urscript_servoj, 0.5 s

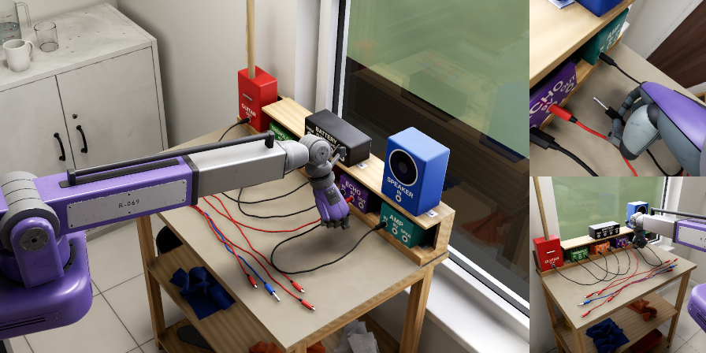R joints -12 84 206 -17 -75 90, 771 118 882, 2 35 -94, 31 -89 -33, 0, tips 19 38 104, 19 59 105, 7 33 70, -8 29 64, -17 31 56. Torso joints 683. Base. Camera 221 -1122 2053, 22 76 -61, 96 -28 0
servoj([-0.2082, 1.4579, 0.206, -0.3052, -1.3137, 1.5623])
rq_move(255)
set_thumb([0.019, 0.038, 0.104])
set_index([0.019, 0.059, 0.105])
set_middle([0.007, 0.033, 0.070])
set_ring([-0.008, 0.029, 0.064])
set_little([-0.017, 0.031, 0.056])
set_torso([0.683])
set_base([0.000, 0.000, 0.0000])

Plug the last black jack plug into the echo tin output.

servoj([-0.2037, 1.4569, 0.219, -0.2818, -1.2914, 1.4919])
set_thumb([0.022, 0.062, 0.084])
set_index([0.025, 0.037, 0.087])
set_ring([-0.008, 0.029, 0.063])
set_little([-0.017, 0.031, 0.058])
